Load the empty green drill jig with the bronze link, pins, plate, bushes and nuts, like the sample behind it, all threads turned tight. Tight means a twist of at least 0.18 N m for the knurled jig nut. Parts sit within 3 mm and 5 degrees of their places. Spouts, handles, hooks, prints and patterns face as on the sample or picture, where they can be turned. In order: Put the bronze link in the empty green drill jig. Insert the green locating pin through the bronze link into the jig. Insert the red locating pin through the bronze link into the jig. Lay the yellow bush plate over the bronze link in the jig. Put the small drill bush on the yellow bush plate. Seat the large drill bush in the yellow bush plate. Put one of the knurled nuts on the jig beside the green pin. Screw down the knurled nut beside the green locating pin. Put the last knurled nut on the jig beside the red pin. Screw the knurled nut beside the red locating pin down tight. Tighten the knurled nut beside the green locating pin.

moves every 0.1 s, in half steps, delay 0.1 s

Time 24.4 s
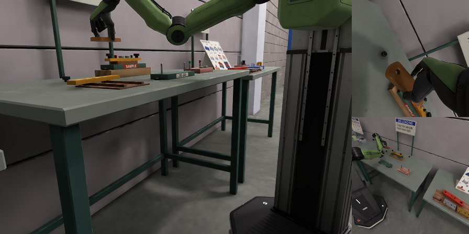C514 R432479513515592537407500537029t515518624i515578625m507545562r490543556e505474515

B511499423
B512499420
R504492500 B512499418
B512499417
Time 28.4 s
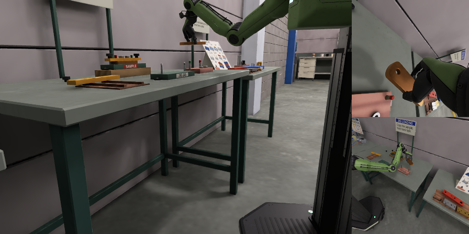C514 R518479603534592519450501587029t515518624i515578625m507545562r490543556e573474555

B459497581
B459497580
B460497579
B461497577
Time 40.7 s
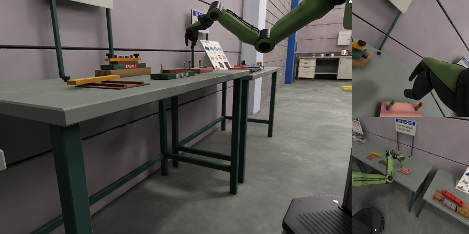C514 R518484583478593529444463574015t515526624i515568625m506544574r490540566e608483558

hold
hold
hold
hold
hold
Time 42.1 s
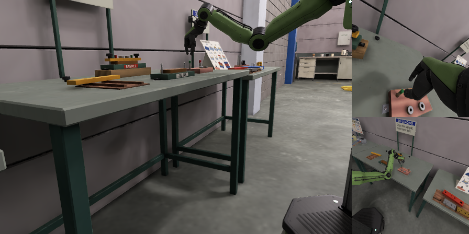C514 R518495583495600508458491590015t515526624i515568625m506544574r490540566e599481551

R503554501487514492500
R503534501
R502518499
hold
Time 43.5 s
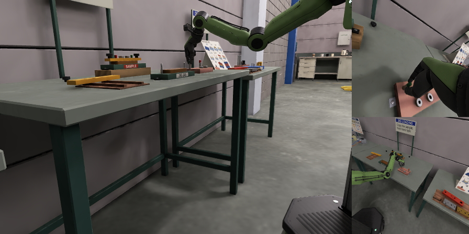C514 R518506583501600500465501594003t515533624i516559626m506543574r490540566e596481547

Rt500504500i501495500
Rt500500499i500498500
Rt500507498i501492497m500500499r500500499
Rt501514495i502486494m500500497r500500497
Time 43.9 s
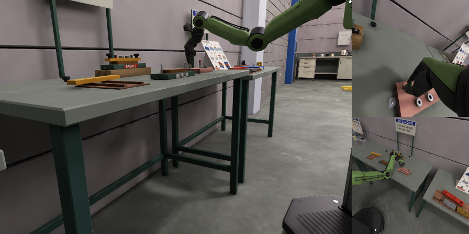C514 R518506583501600500465500594001t515534624i516557626m506543574r490540566e596481547

Rt502519493i503483492
R500494500i503484493m500500497r500500497
R500484500i503484493m500500497r500500497
R500474500i503483493m500500497
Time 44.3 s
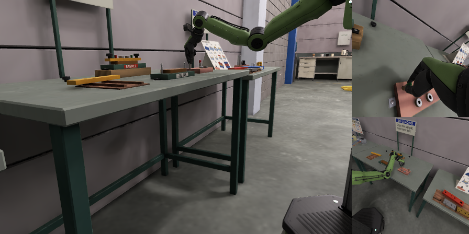C514 R518505583501600500465501594000t515536624i516556625m506544570r490540562e596481548

R500466500t502517494m500500497r500500497
R499452498500496500500
R498434494500494500500m500500497r500501497
R495428478500488500500
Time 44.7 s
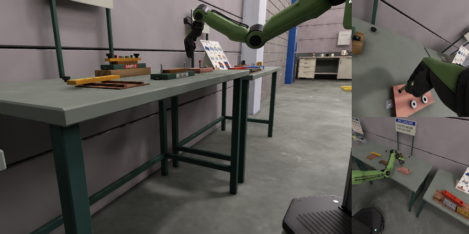C514 R518494582500600500463501593000t515536624i516556625m507544567r490541559e594477548

R489430453500480500500
R483450426500472500500m500500497r500501498
R477476407500468500500
R475492401500468500500
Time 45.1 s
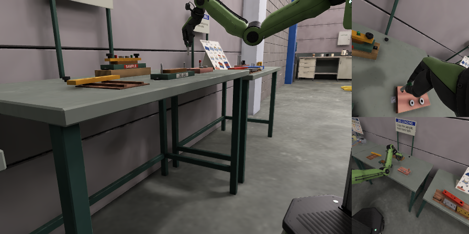C514 R515484571500600500449500586000t515536624i516556625m507544564r490542556e590475545

R477496400499466498500
R476496398499464498500
R475496401498464501500
R475498401498466501500
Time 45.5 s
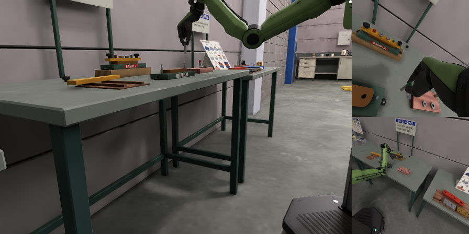C514 R510483549501600500428501569000t515536624i516556625m507544563r490542556e587479535

R475504401498464501500
R479522412500470500500
R484548436500478500500
R489558459500488500500
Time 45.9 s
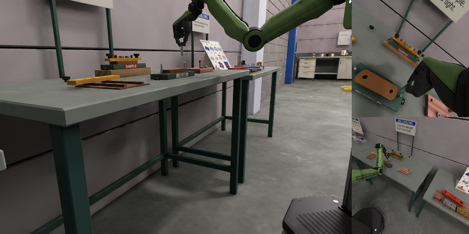C514 R506486530501600500414501551000t515536624i516556625m507544563r490542556e584483524

R493546479498494501500
R497526490
hold
hold
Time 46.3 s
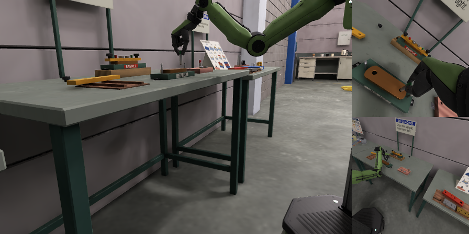C514 R504495526501600500412501547000t515536624i516556625m507544563r490542556e586488521

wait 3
Rt503517494m500501499r500501500
hold
hold
R499510503503496503500
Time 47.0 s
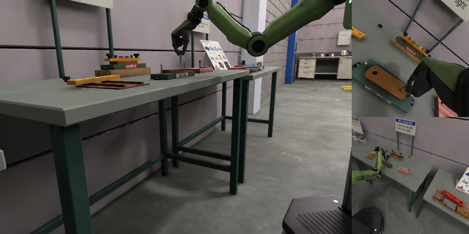C514 R504495526501600499412501547000t515536624i516556625m507545562r490543556e586488521

R497520505506492505500
R499524504506494505500
R501522502
R500514500
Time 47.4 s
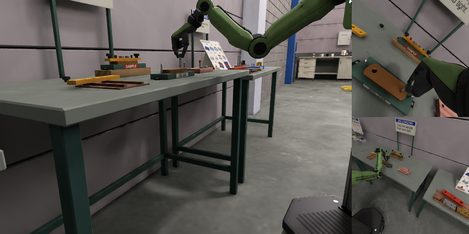C514 R504498527498600503410497544000t515536624i516556625m507545562r490543556e589491522

R500506500
hold
hold
hold
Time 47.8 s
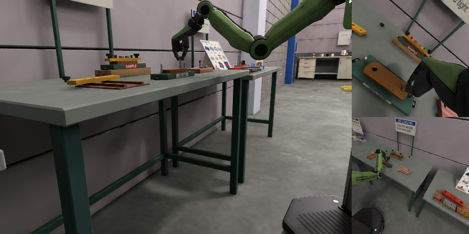C514 R504500527498600503410497543000t515536624i516556625m507545562r490543556e589492522

R500506500
R500512500
R501518497500498500500
R501520497
R502522499
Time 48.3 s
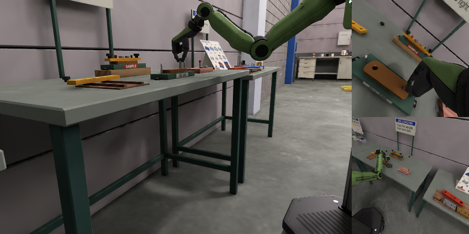C514 R504503527498600503410497543000t515536624i516556625m507545562r490543556e590493522

R503530501
R501532502
R501526502
hold
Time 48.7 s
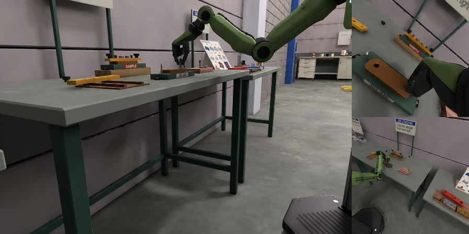C514 R504506527497600503410496543000t515536624i516556625m507545562r490543556e592494522

hold
R500510500
R500504500
hold
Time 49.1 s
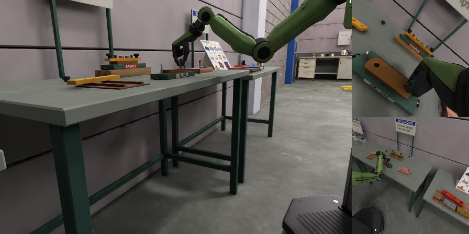C514 R504506527497600503410496543000t515536624i516556625m507545562r490543556e592495522

R500504500
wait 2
Rt501509497i501492497
Rt500501500i500500501
Rt500498500i500501500
Rt500497500i500502500
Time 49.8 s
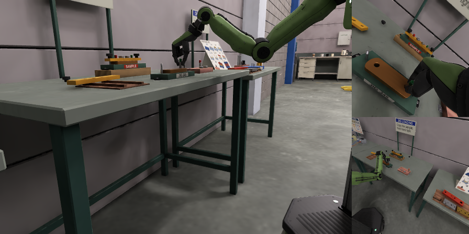C514 R504506527497600503410496543001t515535624i516558626m507545562r490543556e592494522

Ri500502499
hold
hold
Ri499502500m500499505r500498504
R499496498t500499500m500499504r500499505
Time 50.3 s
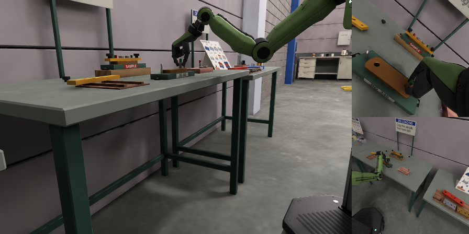C514 R504507527498600503410497543005t515532624i516560625m507545562r490543556e592495522

R500488500499502498500i500502500m500499508r500499505
R500476500497504499500i500501500m500500504r500499506
R498464501495506497500
R498464501495506497500m499500502r500499504
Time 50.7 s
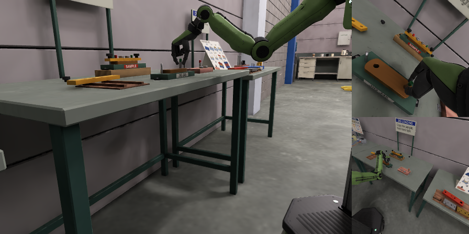C514 R504504527498600502410498544006t515532624i516562625m507543569r490541562e591493522

R500472500497504497500
R501484502m500500502
Rm500500502
Rm500500502
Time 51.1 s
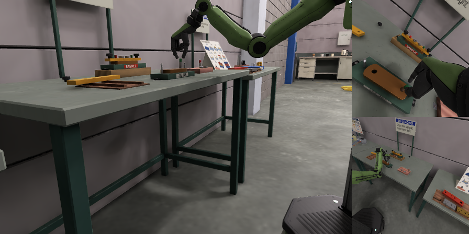C514 R504498527501600500412500547006t515532624i516562625m506543571r490540566e587489521

Rm500500502
Rm500500502
hold
Rt500502500i500497500
Rt500503500
Ri500496500
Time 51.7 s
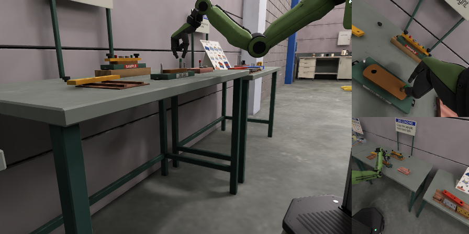C514 R504498527501600500412501547005t515532624i516561625m506543574r490540566e587489521

Rt500503500i500496500
Ri501496500
Rt500503500i501496500
Ri501496500
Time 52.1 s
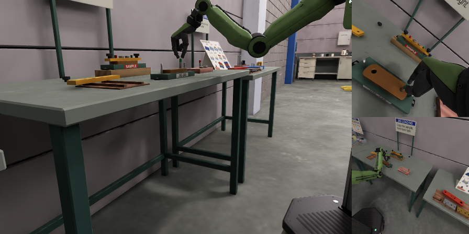C514 R504498527501600500412501547000t515536624i516556625m506543574r490540566e587489521

Rt500503500i500496500
Rt500503501i500496500
hold
Rt500504500
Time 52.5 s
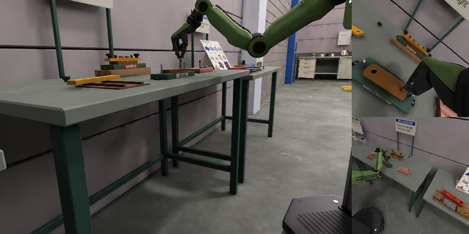C514 R504498527501600500412501547000t515539625i516552626m506543574r490540566e587489521

R500508500i501496499
R500518500500502500500t501509497i502490497m500500498r500500499
R502524499t501512496i502486495m500500497r500500497
R503534501t501508497i501491497m500500497
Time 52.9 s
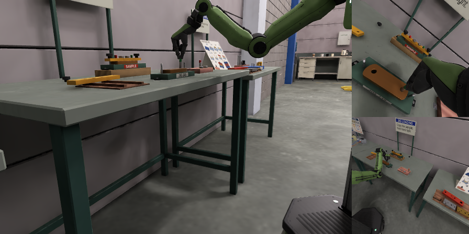C514 R504499527500600500412500547000t515541624i517552626m506543573r490540565e588490521

R501542502m500500497r500500497
R501552504m500500497r500501498
R501560504
R502570506
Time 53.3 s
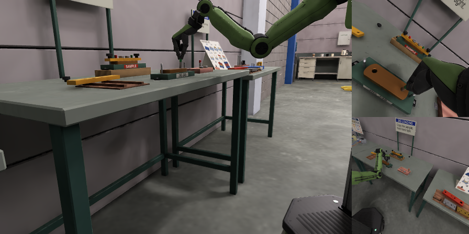C514 R504499527497600500412498547000t514541624i517552626m506543569r490541562e589491522

R500576506
R498574507
R501558504
hold
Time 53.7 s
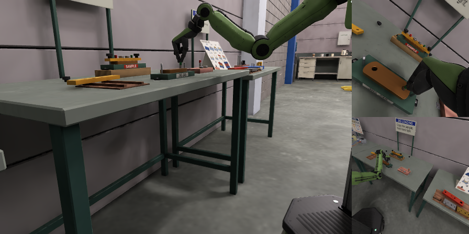C514 R504503527497600500412498548000t514543623i516552626m506543569r490541561e590492522

R501554504
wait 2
R501542502
R498528501
R497516499
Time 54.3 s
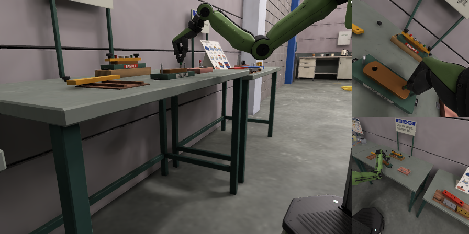C514 R504502527499600500412499548000t514542623i516552626m506543569r490541561e589492522

R499506498
R499504498
hold
R501504497
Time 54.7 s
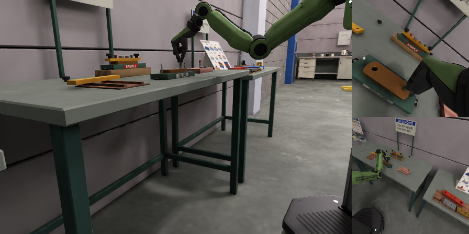C514 R504502527500600500412500548000t514541624i517551626m506543569r490541561e589491521

R501504497500500500500
hold
R502510499
R502514499
R503522501
R503532501
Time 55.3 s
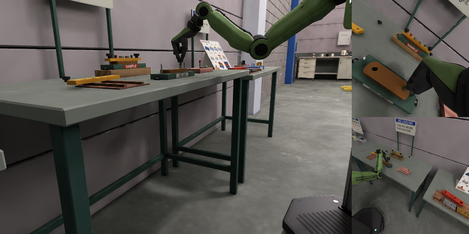C514 R504502527499600500412500547000t514541624i517551626m506543569r490541561e589491521

R503540501
R503548503
R504554505498502494500
R502558506t502505499
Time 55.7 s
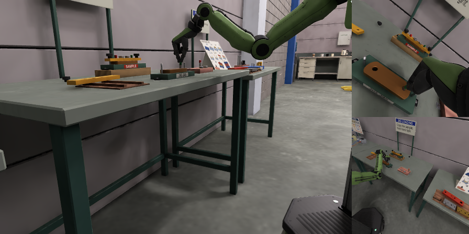C514 R504502527497600500412498547000t514543623i516552626m506543569r490541561e590492522

hold
R502558506500500492500
hold
hold
R501548504
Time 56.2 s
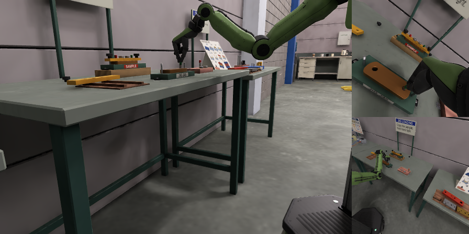C514 R504503527497600500412497548000t514543623i516553626m506543569r490541561e590492522

R499536504
R499514503
R498492501
R499480498
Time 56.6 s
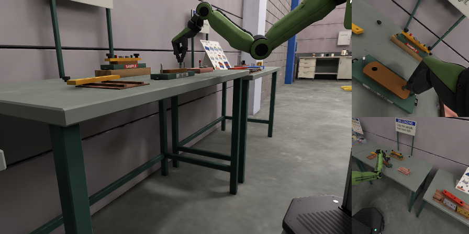C514 R504502527500600500412500548000t514542624i517552626m506543569r490541561e589492522

R501474497500498500500
R501480497t502509497i502491497r500500499
Rt502510496i502490496m500501499
Rt502511496i502489496m500501498r500500498
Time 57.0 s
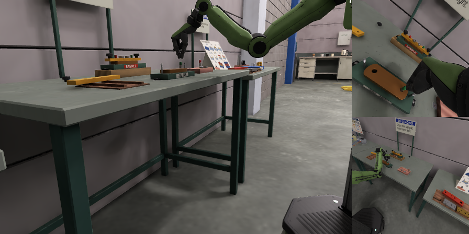C514 R504498527500600500412500547000t515541624i517551625m506543569r490541561e587489521

Rt502512496i502487495
Rt502513496i502486495m500500498r500501498
R502500499500500500500t502510497i501489496m500500497r500501497
R500500500t501503499i499497499
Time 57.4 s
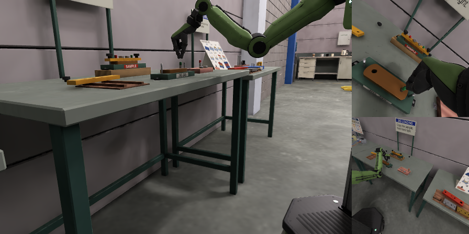C514 R504498527500600500412500547000t515541624i519550625m506544566r490542559e587489521

Rt500501499i498501500m500500502r500499502
Rt500503499i499499500m500499505r500499505
Rt500505498i500497499r500499504
R500494500t501504499i501499500
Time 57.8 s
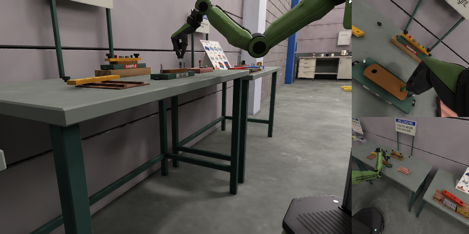C514 R504498527500600500412501547000t514540624i517552626m506543569r490541561e587489521

R501482504t501495500i500506501m500500502r500499502
R509472520503504503500t501486500i499515500m500500504r500499504
R519470546509508510500t500483500i497520501m500500504r500499504
R530474576514516517500t500488500i498514499r500500503
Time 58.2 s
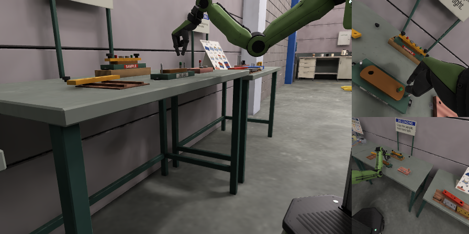C514 R505494530499600502413498549004t515533624i517560627m506543572r490540564e587488522

R542478600517522522500
R546482613517526522500m500500501
R547484615515530520500
R545484616512536517500
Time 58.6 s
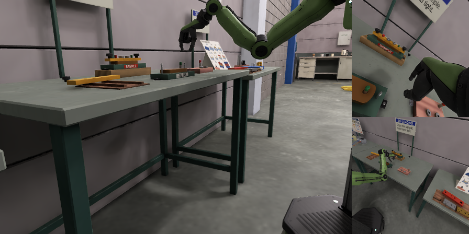C514 R514489555483597517427476564018t515524624i515570626m506543574r490540566e600490543

R544486614506540511500
R541488609497544505500
R535490598491546499500t500501500
R531490591488544495500
